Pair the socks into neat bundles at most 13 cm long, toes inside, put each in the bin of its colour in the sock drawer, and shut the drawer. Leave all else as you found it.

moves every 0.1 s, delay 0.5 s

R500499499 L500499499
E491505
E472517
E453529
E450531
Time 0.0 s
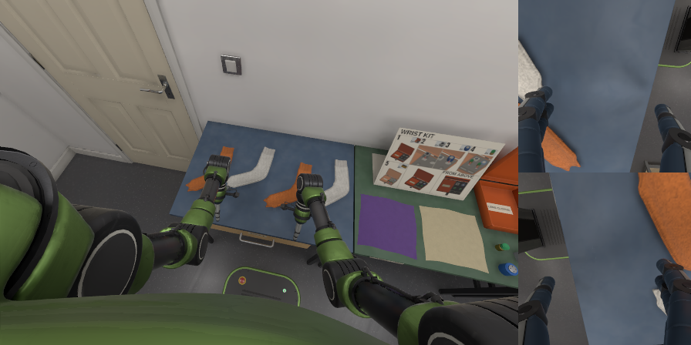C561 R548737321500600500522500597126t500425646i512574647m488574647e559653257 L465741344500600500478500403126t500575645i512426647m488426647e457653282 E512561

E464522
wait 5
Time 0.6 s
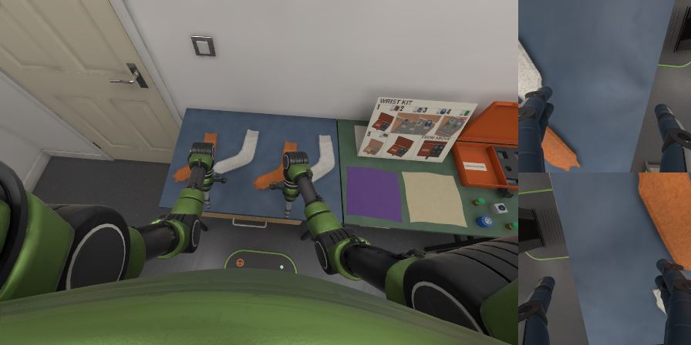C566 R535736328500600500508500600126t500425646i512574647m488574647e556651266 L450739339500600500492500400126t500575645i512426647m488426647e451651276 E504566

hold
B500501500
B501507500
B503517500
B505529500
B507539500
B508548500
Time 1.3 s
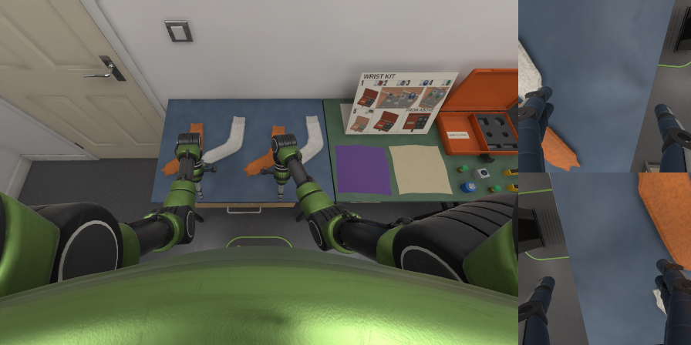C569 R529735331500600500502500600126t500425646i512574647m488574647e554651270 L443739336500600500498500400126t500575645i512426647m488426647e449651273 E500569

B509555500
B510560500
B511562499
B510563499
R501500499 B510562500
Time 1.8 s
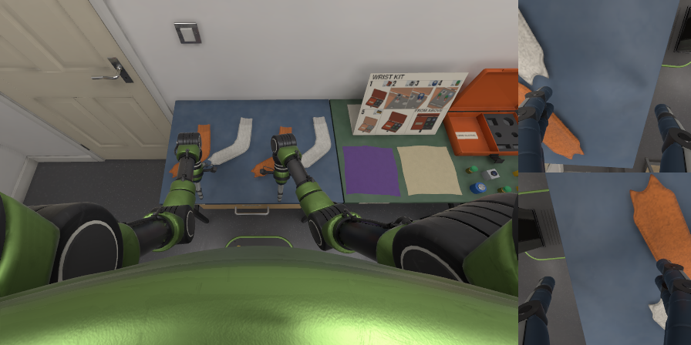C569 R527736331500600500502500600126t500425646i512574647m488574647e554651271 L442739336500600500498500400126t500575645i512426647m488426647e449651273 E500569

B510558500
B509552500
B507545500
B506536500
B504526500
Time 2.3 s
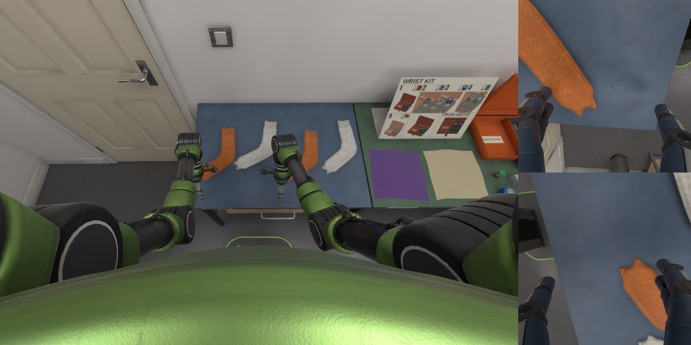C569 R529736330500600500502500600126t500425646i512574647m488574647e557651270 L443739336500600500498500400126t500575645i512426647m488426647e452651272 E500569

B502515500
hold
hold
hold
hold
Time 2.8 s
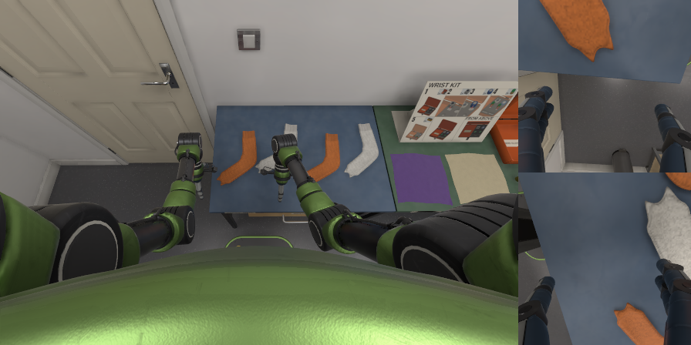C569 R530736330500600500502500600126t500425646i512574647m488574647e557651270 L445739335500600500498500400126t500575645i512426647m488426647e452651272 E500569

hold
hold
hold
hold
hold
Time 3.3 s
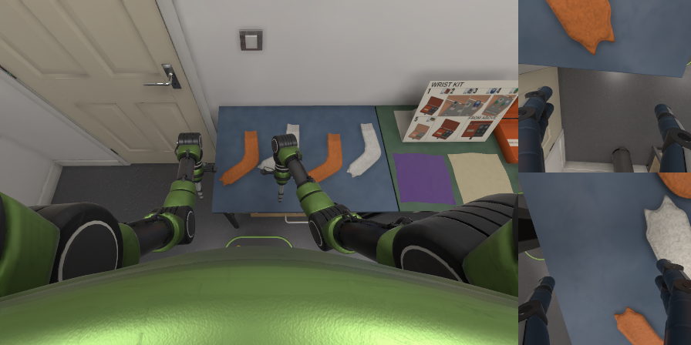C569 R528736331500600500502500600126t500425646i512574647m488574647e553651271 L443739336500600500498500400126t500575645i512426647m488426647e448651273 E500569

hold
R497492507507493507500t500507500i500493500m500493500 L505488500508492505500t500492500i500508500m500508500
R493484515514485514500t500512500i500488500m500488500 L508476500516484509500t500488500i500512500m500512500
R490477522520478518500i500489500m500489500 L512466499522475511500t500488500i500512500m500512500
R490474524522475519500t500511499i500490499m500490499 L514461498523471510500t500489500i500511500m500511500
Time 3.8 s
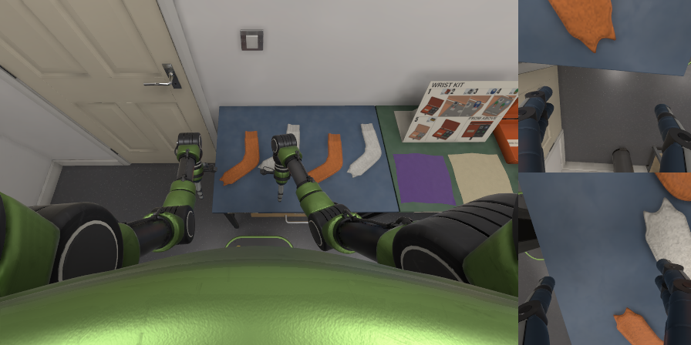C569 R529736331500600500502500600126t500425646i512574647m488574647e554651270 L444739336500600500498500400126t500575645i512426647m488426647e449651273 E500569

R489474526522472517500t500511500i500489500m500489500 L515459499521468508500t500489500i500511500m500511500
R489474528521471516500t500511500i500489500m500489500 L515458501519466505500t500489500i500511500m500511500
R488474529520469514500t500512500i500488500m500488500 L515458503516464502500t500489500i500511500m500511500
R487474530520468512500t500511500i500489500m500489500 L514459503514463500500t500489500i500511500m500511500
R487473530520467510500t500511500i500489500m500489500 L514459503512462497500t500489500i500511500m500511500
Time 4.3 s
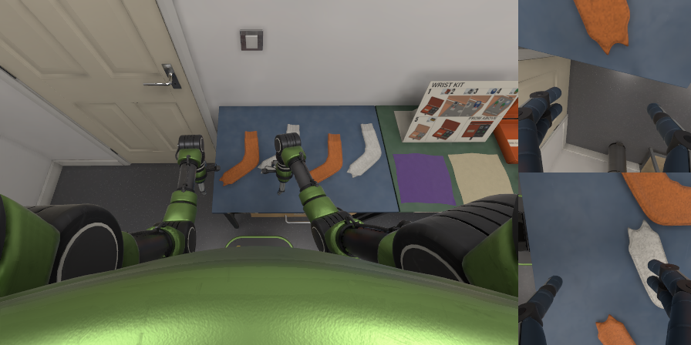C569 R526731336485598513487485598109t500436646i512562647m488562647e555652266 L446732336490598515515516403108t500563646i512438647m488438647e450653263 E500569

R487473529519466508500t500512500i500488500m500488500 L513459502511462495500t500489500i500511500m500511500
R487473528518465505500t500512500i500488500m500488500 L513459502510462493500t500489500i500512500m500512500
R487473528518465503500t500512500i500488500m500488500 L513460502508462491500t500488500i500512500m500512500
R487473529518465501500t500512500i500488500m500488500 L512461503506463490500t500492500i500508500m500508500
R487474529517464500500t500505499i500496499m500496499 L512462503505463488500t500490498i500507499m500507499
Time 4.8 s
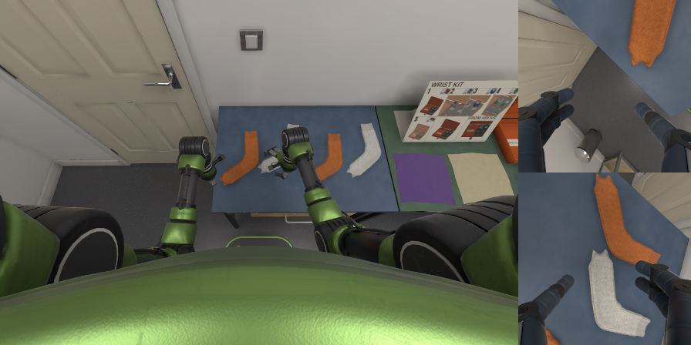C569 R521720348457586527456453577076t500453646i512546647m488546647e557653263 L451715338473592529556540427076t500547646i512454647m488454647e450654249 E500569

R487474529516464499500t500516495i500487497m500487497 L511463503504463486500t500496500i500503500m500503500
R487475528516464497500t500503499i500498499m500498499 L511463503502463485500t500491498i500507499m500507499
R487475528516464496500t500512497i500490498m500490498 L510463503501464483500t500481494i500516496m500516496
R487474527516464495500t500496502i500502501m500502501 L510463503500465482500t500496499i500504499m500504499
R487474527515464493500t500496502 L509464503499465481500t500506502i500497501m500497501
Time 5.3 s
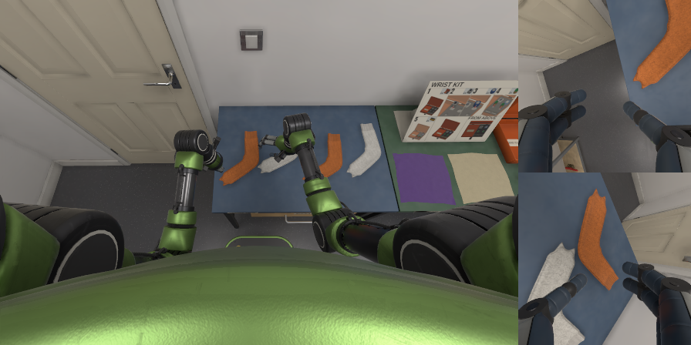C569 R515710360439576522432436534042t500470646i512529647m488529647e556651269 L456699339468592524588538471046t500532646i512469647m488469647e450654246 E500569

R487475527515464492500 L509465502498466480500
R487475527514464491500i500502501m500502501 L509466502496466479500t500507502
R487475527514465490500 L509467502496469479500
R486475526514465488500 L507476502497478485500
R486475525514465487500 L504486500498488491500
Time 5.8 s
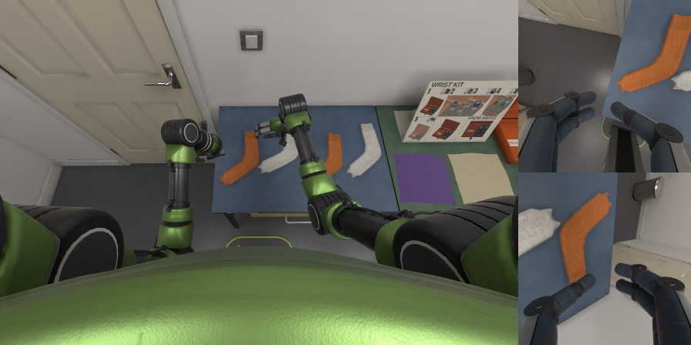C569 R510700372436576506424437483026t500479644i512522645m488522645e553648280 L460685340480597512597518519021t500518642i512480645m488480645e450654247 E500569

R486475525513465486500 L502494499499495497500
R486475525513466486500
R486475525512466485500
R486475524512466484500 L500500499
R486475524512466483500
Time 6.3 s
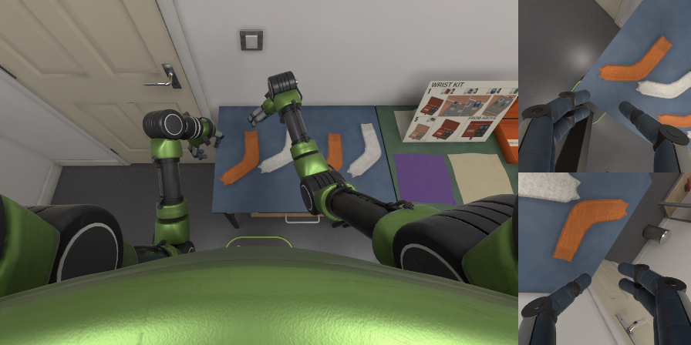C569 R505690382447585492437455437034t500474645i512525647m488525647e548642291 L464673341503600503582496557037t500527646i512474647m488474647e450654250 E500569

R486475524512467482500
R486476524511467482500
R487477522510469482500
R491483515508477487500
R495490508
